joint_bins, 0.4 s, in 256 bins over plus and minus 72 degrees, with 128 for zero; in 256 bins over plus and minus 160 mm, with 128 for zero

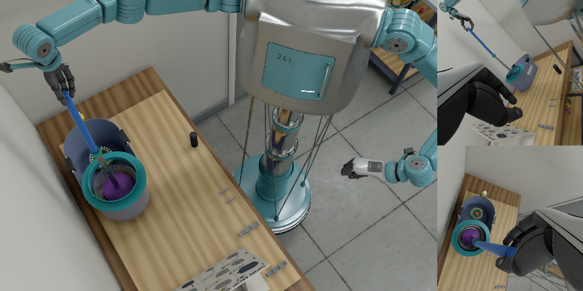R joints 116 52 -107 37 93 -115 139, 456 -568 778, 40 23 -88, -83 -31 -46, 22, tips 15 27 125, 21 65 125, 4 64 124. L joints -1 59 -17 107 111 -64 -79, 300 241 483, 1 -34 -94, -7 94 -34, 2, tips 15 -34 124, 16 -59 125, 6 -44 74. Torso joints 740. Base. Camera 956 50 1775, -43 -16 -89, -31 95 -2

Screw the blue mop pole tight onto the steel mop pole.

128 128 128 128 128 128 128 102 129 123 128 128 134 128 128 134 129 128 128 128 128 128 128 128 6 128 128 128 128 128 128 128 128 128 128 128 128 128
